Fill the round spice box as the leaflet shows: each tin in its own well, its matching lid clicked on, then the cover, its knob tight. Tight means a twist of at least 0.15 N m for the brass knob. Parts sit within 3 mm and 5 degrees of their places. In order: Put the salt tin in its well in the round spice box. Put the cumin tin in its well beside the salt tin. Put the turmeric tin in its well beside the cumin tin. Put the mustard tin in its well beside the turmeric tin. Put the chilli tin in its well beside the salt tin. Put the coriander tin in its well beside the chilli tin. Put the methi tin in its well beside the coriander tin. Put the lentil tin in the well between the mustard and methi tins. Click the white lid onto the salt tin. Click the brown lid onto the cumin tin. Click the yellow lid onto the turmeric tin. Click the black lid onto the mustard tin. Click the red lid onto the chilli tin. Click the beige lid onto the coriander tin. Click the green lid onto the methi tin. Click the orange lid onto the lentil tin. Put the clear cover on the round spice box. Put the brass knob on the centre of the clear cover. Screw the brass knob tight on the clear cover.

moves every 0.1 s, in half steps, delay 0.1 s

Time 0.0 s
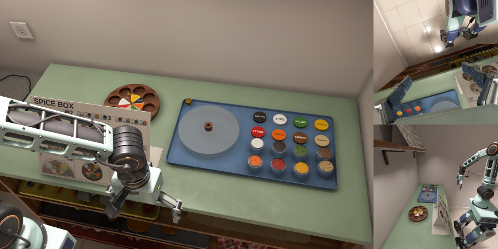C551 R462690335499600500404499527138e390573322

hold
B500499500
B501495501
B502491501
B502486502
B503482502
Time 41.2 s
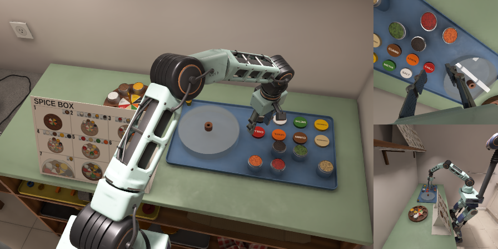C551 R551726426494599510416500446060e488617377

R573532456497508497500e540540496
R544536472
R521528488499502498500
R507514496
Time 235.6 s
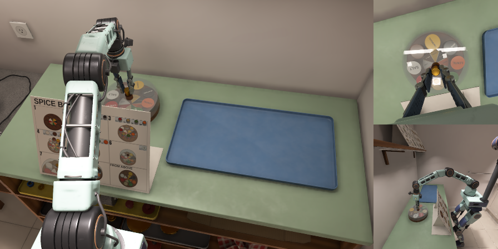C551 R425725477500600500598500482025e430626395

R497502500501616502500
R497502500501616502500
R497502500501616502500
R497502500500616500500e472506500
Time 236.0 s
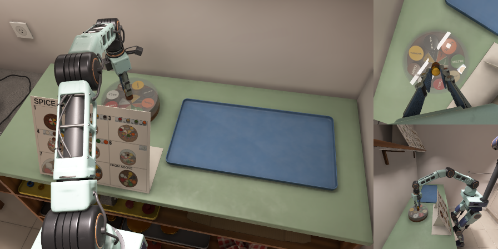C551 R425725477500600500540500408025e426626394

R497502500500618500500
R497502500500616500500
R499502498501616502500
R499502498501618502500
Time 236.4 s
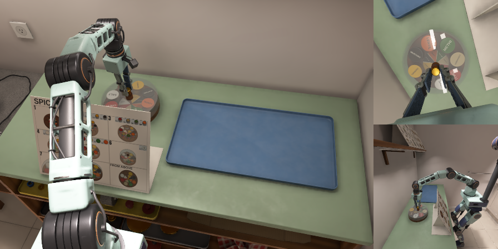C551 R425725477500600500456500410025e421627394

R499502498500616500500
R499502498500614500500e472510500
R499502498501616502500
R497502497501616502500
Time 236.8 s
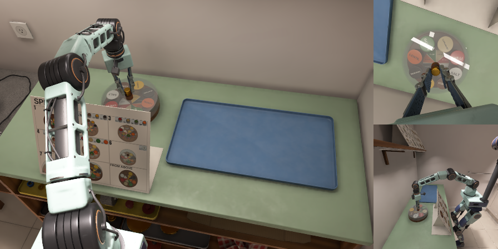C551 R425726477500600500403500477025e416628394

R496502498500614500500
R496504498498614501500
R497504497501616502500
R497504497501616502500
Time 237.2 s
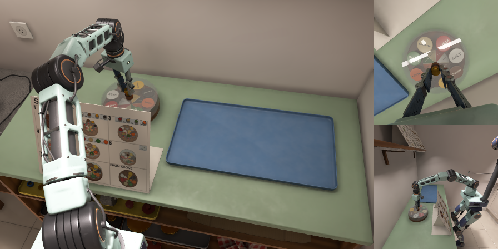C551 R425726477500600500420500560025e413630394

R496504498501614502500e477514500
R496504498501616502500
R496504498500614500500
R496504498501616502500
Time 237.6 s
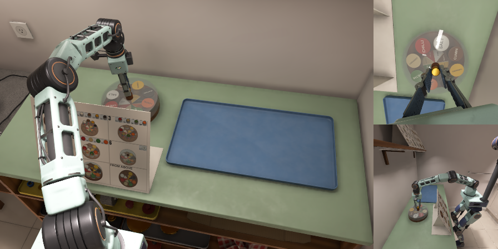C551 R425726477500600501495500600025e408632394

R496504498501616502500
R496504498501614502500
R497504500501616502500e482518500
R497506500501616502500
